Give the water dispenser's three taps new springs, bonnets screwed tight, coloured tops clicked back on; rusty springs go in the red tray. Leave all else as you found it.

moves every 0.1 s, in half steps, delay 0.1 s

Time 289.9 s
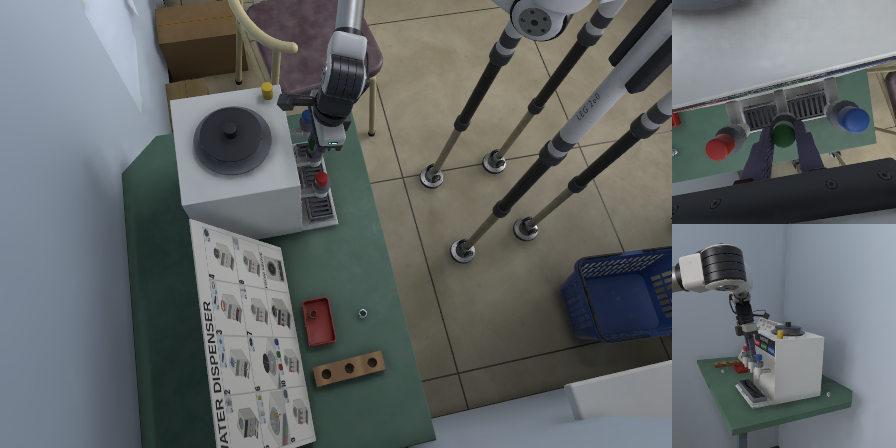C570 R497736378480598496480500598025e526661469

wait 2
R500494500
R500490500e501502506
R500484502
R500482502
R500486500
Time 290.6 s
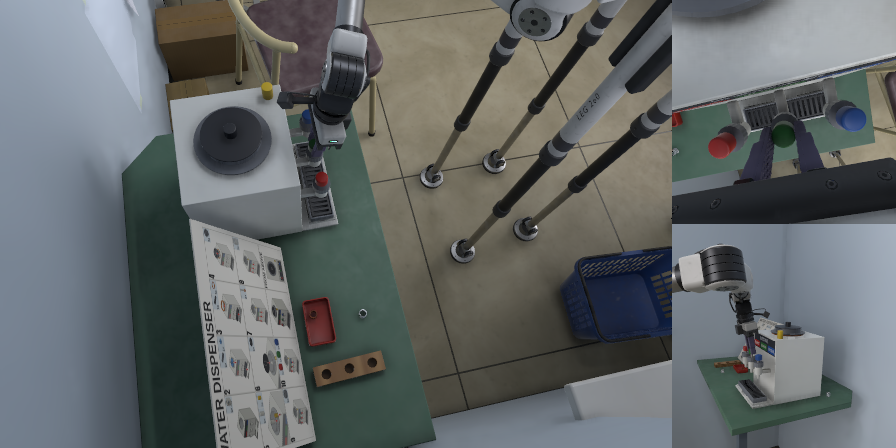C570 R497733379480598496480500598025e526661469

hold
hold
hold
R508488501
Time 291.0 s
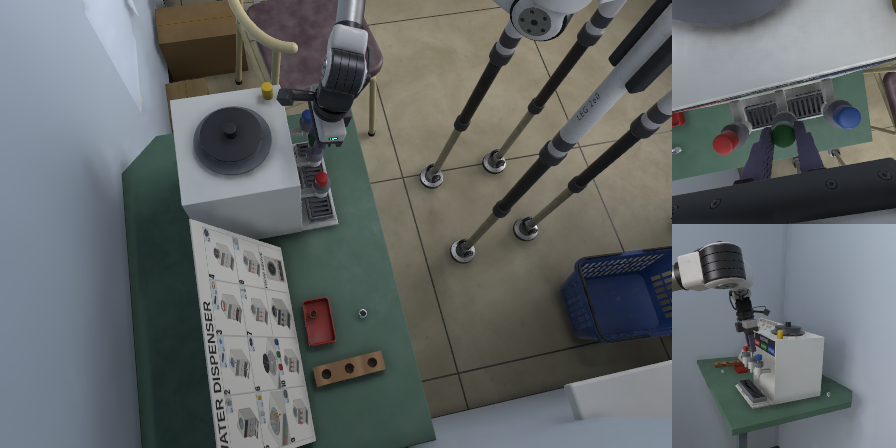C570 R497732378480598496480500598025e527660469

R522478504
R545484509
R565502513
R561532513
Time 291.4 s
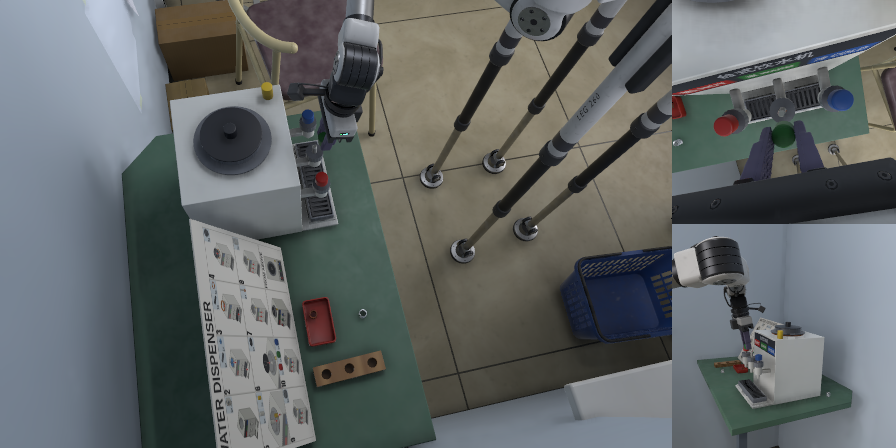C570 R506730380479598496480500598025e529658472

R547558509
R532584506
R522600503
R516606502
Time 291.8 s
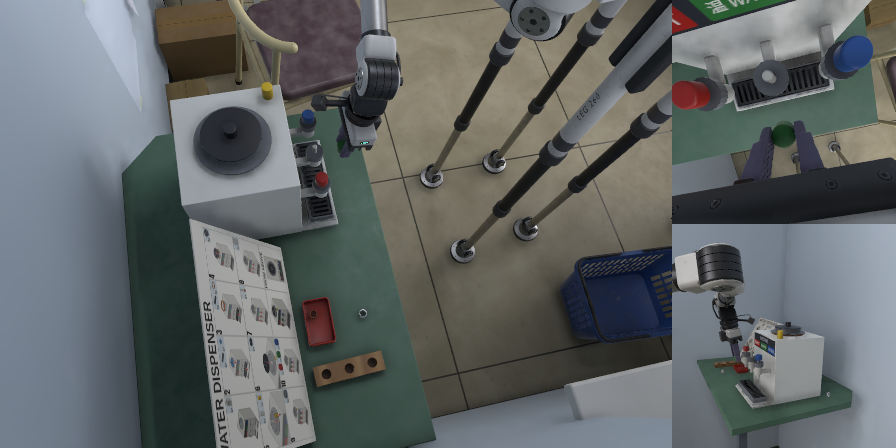C570 R513743382480598496480500598025e528662473

R516604504
R514598504e489564495
R514590502
R510576501
